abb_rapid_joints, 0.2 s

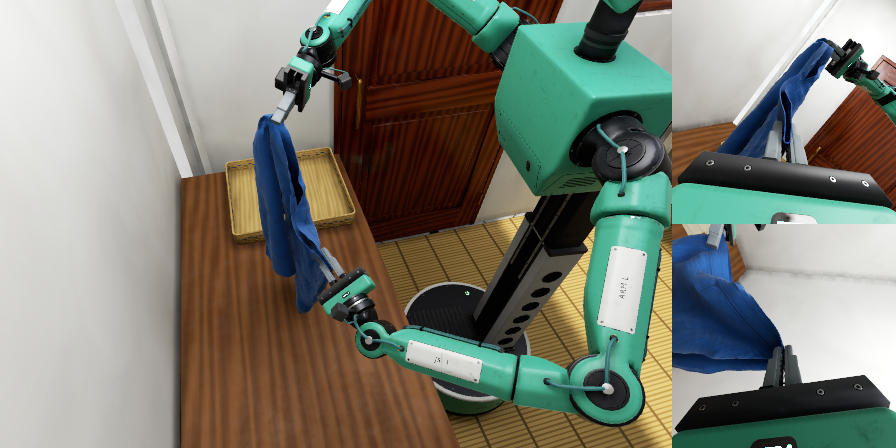R joints 123 25 -126 93 34 5 157, 721 34 1479, 49 81 -32, -9 41 91, 3. L joints 45 56 -65 90 12 41 -97, 651 218 1251, 42 -89 20, -83 -29 48, 7. Torso joints 908. Base. Camera 693 741 1944, -9 -66 -75, -99 12 1
T_ROB_R: MoveAbsJ [122.9,25.5,-125.7,92.9,34.1,5.5,157.3], vmax, fine, tool0;
T_ROB_R: g_MoveTo 3.4;
T_ROB_L: MoveAbsJ [45.3,56.3,-65.3,90.3,11.9,41.3,-97.5], vmax, fine, tool0;
T_ROB_L: g_MoveTo 7.1;
Set_torso [907.8];
Set_base [0.0,0.0,0.0];

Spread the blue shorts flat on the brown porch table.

T_ROB_R: MoveAbsJ [121.6,26.5,-123.9,94.4,37.4,1.5,159.9], vmax, fine, tool0;
T_ROB_R: g_MoveTo 3.6;
T_ROB_L: MoveAbsJ [47.8,58.1,-66.9,90.8,9.4,41.0,-95.1], vmax, fine, tool0;
T_ROB_L: g_MoveTo 5.5;
